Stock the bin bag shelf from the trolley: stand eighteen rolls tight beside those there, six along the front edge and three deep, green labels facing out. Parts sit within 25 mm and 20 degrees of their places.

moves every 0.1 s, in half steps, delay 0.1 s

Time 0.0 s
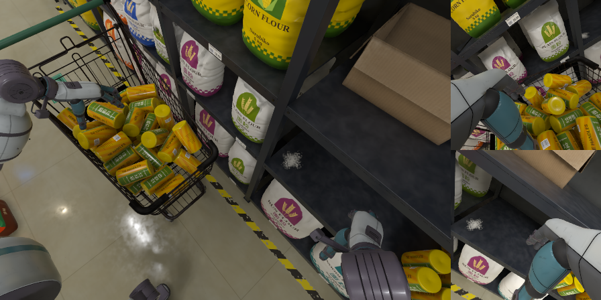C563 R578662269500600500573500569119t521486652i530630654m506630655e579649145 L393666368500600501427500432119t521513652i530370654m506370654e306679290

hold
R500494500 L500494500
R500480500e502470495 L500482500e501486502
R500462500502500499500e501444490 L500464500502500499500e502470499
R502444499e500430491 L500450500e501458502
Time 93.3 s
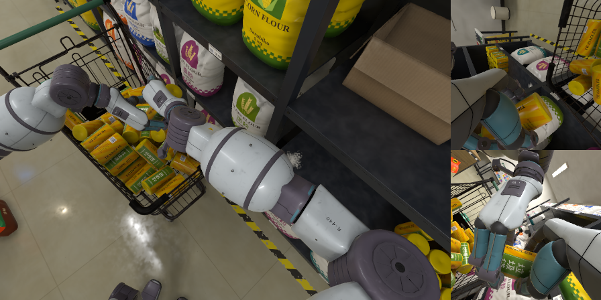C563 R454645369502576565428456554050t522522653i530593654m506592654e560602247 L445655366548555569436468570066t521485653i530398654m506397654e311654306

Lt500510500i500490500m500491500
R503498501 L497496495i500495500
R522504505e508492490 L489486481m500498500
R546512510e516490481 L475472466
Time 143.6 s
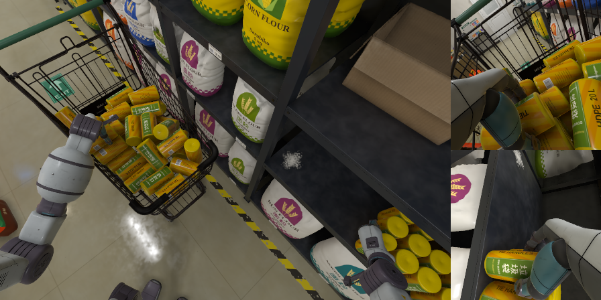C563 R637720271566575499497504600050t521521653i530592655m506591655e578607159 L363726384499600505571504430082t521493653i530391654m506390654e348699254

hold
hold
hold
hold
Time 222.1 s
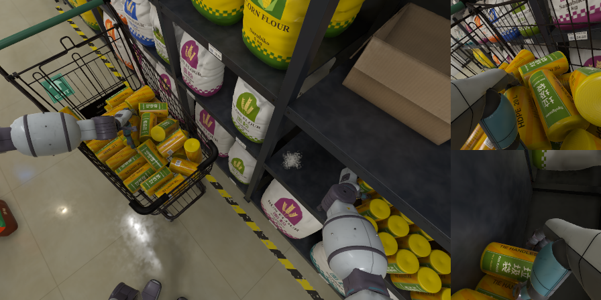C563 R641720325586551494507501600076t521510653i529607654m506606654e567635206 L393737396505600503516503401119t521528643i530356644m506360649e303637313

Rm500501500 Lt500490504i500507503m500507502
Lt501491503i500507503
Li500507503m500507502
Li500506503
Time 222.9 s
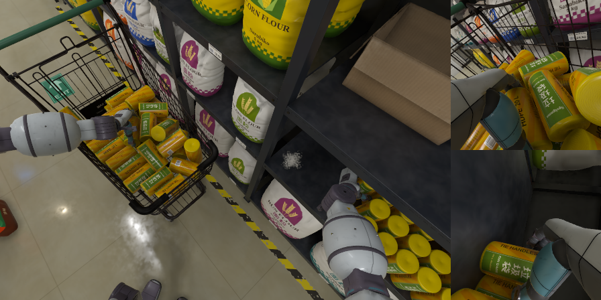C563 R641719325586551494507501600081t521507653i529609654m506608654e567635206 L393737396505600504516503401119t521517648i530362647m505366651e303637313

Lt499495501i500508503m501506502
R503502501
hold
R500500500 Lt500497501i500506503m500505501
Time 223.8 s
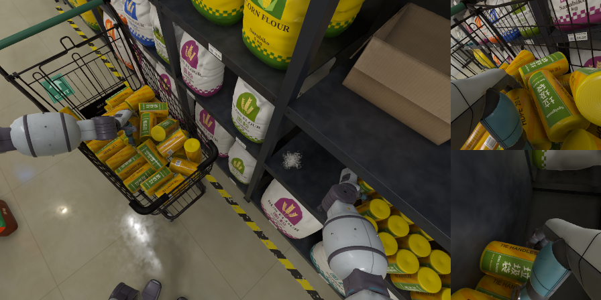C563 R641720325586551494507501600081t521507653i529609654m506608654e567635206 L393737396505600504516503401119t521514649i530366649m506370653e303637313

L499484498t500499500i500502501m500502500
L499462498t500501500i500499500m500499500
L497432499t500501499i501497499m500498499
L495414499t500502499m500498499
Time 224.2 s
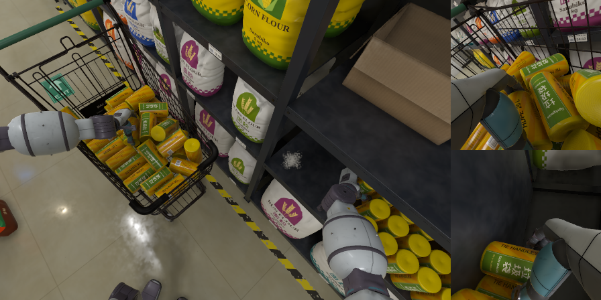C563 R641720326586551494507501600081t521507653i529609654m506608654e567635206 L393734396505600504516503401119t521514649i530368650m506371653e302635313

L495408499i500497498m500499499e473454505
L496412498t500507498i500494496m500492496e477454505
L496428498t500508497i500493496m500489495
L497444499t500508497
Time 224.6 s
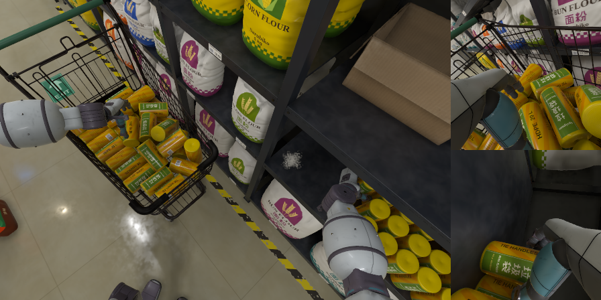C563 R641720325586551494507501600081t521507653i529609654m506608654e567635206 L391715395505600504516503401119t521517648i530363647m506367651e296626313

L497474499t500505498i500497500m500495498
Lt500504499i499499501m500498499
hold
hold
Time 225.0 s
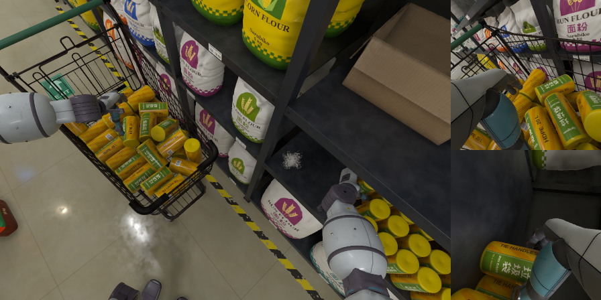C563 R641720325586551494507501600081t521507653i529609654m506608654e567635206 L391708395505600504516503401119t521526645i530357645m506358647e294623313

Lm500499500
hold
hold
hold
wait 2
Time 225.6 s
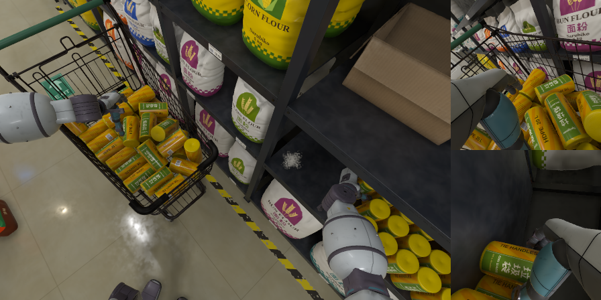C563 R641720325586551494507501600081t521507653i529609654m506608654e567635206 L391708395505600503516503401119t521527645i530357646m506357647e294623313

L496502509501496502500t500497502i500504503m500504503
L494504518500492504500t500493504i500508505m500507505
L493506523501490506500t500490506i500511506m500510506
L493506523501490506500t501490505i500511506m500511505
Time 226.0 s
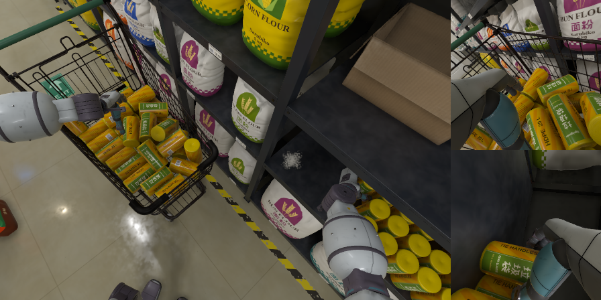C563 R641719325586551494507501600081t521507653i529609654m506608654e567635206 L390708397503600504519503402119t521523647i530362649m506361650e296624314

L493506523501490506500t501491504i500511504m500512503
L493506523503490505500t500491503i500511503m500511502
L491506524503488505500t500490502i500509501m500511500
L493506523501488506500t500491501i500508500m500510500
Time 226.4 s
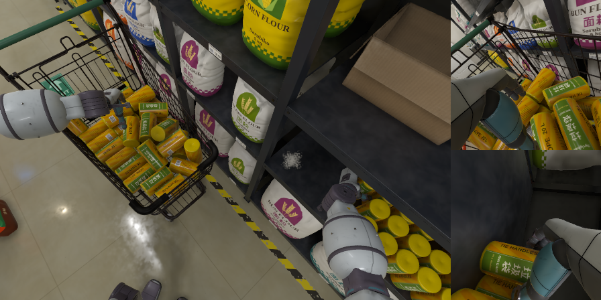C563 R641720325586551494507501600081t521507653i529609654m506608654e567635206 L388710403499600505527505404114t521511653i529377655m506376655e300626316

L493506523500490504500i500508500m500511500
L493506523500490504500t500495500i500510500m500511500
L493506523501490506500t500493500i500510500m500511500
L493506523503490505500t500491500i500511500m500511500
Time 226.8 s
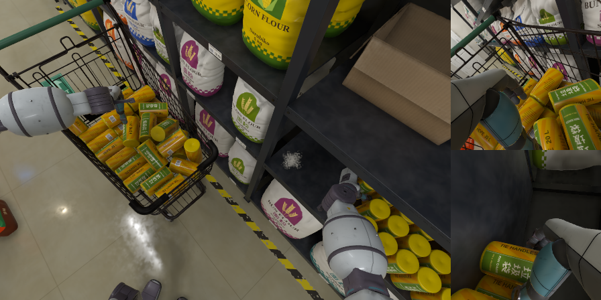C563 R641720325586551494507501600081t521507653i529609654m506608654e567635206 L386711408495600505534506406093t522502653i529388655m506389654e304628318

L493506523503490505500t500489500i501511500m500511500e522502513
L493506523501490506500t500489500i501505500m500505500
L493506523501490506500t500489500i500505500m500504500
L491506524501488506500t500499500i500502500m500501500
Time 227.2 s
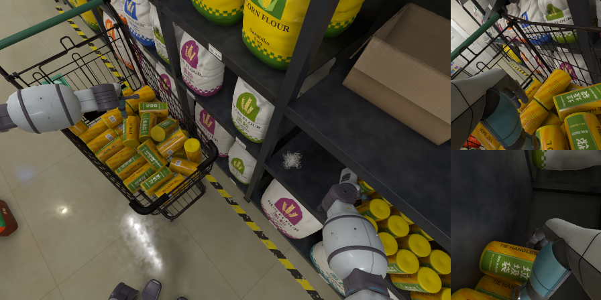C563 R641720325586551494507501600081t521507653i529609654m506608654e567635206 L384713413490599505542509410068t522488653i530399655m506400654e310630321

L494504525502488503500t500496500i500506500m500504500
L493504523502490503500t500499500i500501500m500501500
L492506521501490506500t500495500
L493506523501490506500i500501500m499500500
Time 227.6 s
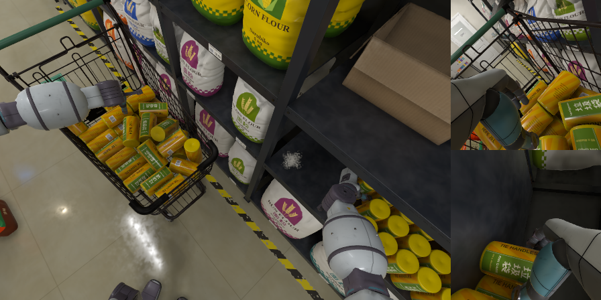C563 R641720325586551494507501600081t521507653i529609654m506608654e567635206 L383713418487599505548511413062t522485653i530403655m506403654e314631322

L493508523500490504500t500492499i500505499m500502499
L493508523500488504500t499500500i500500499m500499500
L493508523501488506500t500501500i500498500m500499500
L491508524503490505500
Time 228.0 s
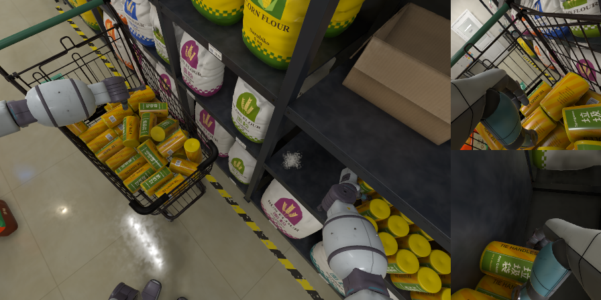C563 R641720325586551494507501600081t521507653i529609654m506608654e567635206 L381715423483598504555513417057t521481653i530404654m506403654e320633325

L492512521502492503500
L490514518500492504500
L491520512500494504500
L491524508501496502500
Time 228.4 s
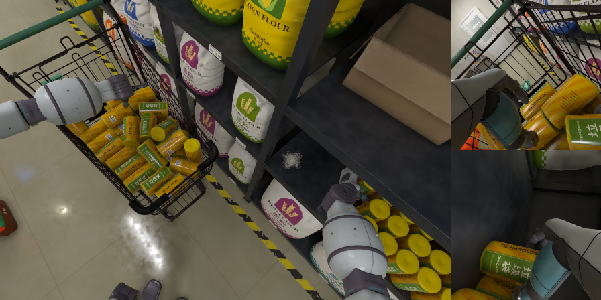C563 R641720325586551494507501600081t521507653i529609654m506608654e567635206 L379718427480598503559515421060t521483653i530402654m506402654e325635326

L490526503
L491524501e503504501
L492526498
L492526498
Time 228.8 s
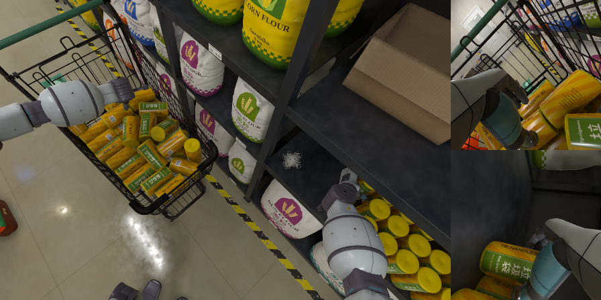C563 R641720325586551494507501600081t521507653i529609654m506608654e567635206 L376724428479598504560516422060t521483653i530402654m506402654e327637326

L493526500
L493526500
L492526498
L490526499
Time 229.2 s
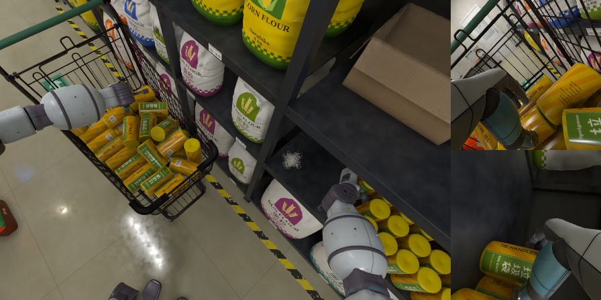C563 R641720325586551494507501600081t521507653i529609654m506608654e567635206 L375729427479598503560515422060t521483653i530402654m506402654e328639325

L490524499
L492522498
L496514500
hold
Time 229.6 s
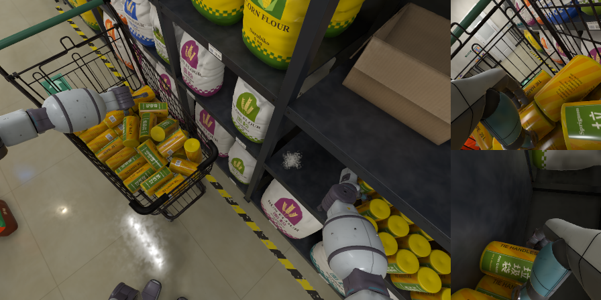C563 R641720325586551494507501600081t521507653i529609654m506608654e567635206 L373734427479598504560516422060t521483653i530402654m506402654e329641324

hold
hold
L500504500500498500500t500503500i500496500m500496500
L498508501t500507500i500493500m500493500
L499510503500498500500t500510500i500490500m500490500
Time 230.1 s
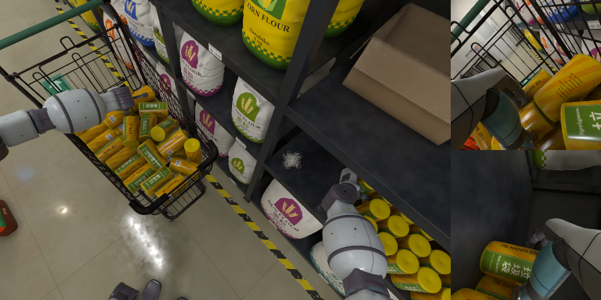C563 R641720325586551494507501600081t521507653i529609654m506608654e567635206 L373735427479598503561516422066t521485653i530399655m506399654e330642324

L499510503502496499500t500509500i500492500m500492500
L499512503503496501500i500493500m500495500
L495514503501496502500t500502500i500493500
L493514504500496500500i500493500
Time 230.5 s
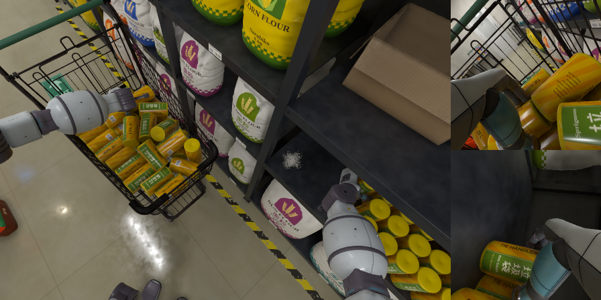C563 R641720325586551494507501600081t521507653i529609654m506608654e567635206 L374737428479598504563517424080t521494653i530394655m506391654e332643324

L494514506500496500500i500493500
L496516505500496500500i500493500
L495516503500496500500i500493499
L495514503500496500500i500493499e509500504
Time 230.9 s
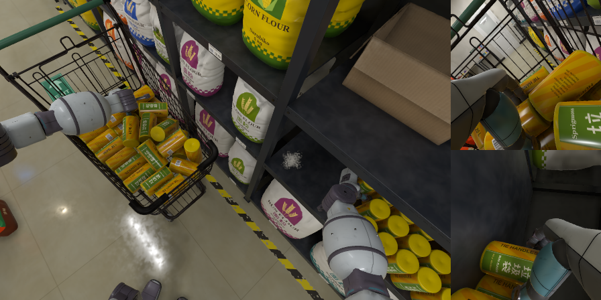C563 R641720325586551494507501600081t521507653i529609654m506608654e567635206 L373739428479598504565517426083t521494653i530389655m506391654e334645324

L496512505500496500500
L499510505500496500500
L499514503500496500500i501498500
L499512503i501499500
